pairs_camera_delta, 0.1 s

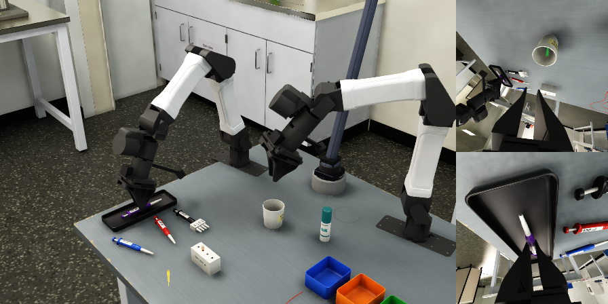R -245 153 1451, -32 93 15, 63 33 -70, 12. L 121 60 1319, -58 73 35, 36 62 -69, 20. Camera 1713, -2 -87 -49

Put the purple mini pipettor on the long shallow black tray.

R: position x=+4 y=-1 z=+4 rotation rx=+0.9 ry=+0.5 rz=-0.8 grip=+14 | L: position x=+0 y=+0 z=+0 grip=-1
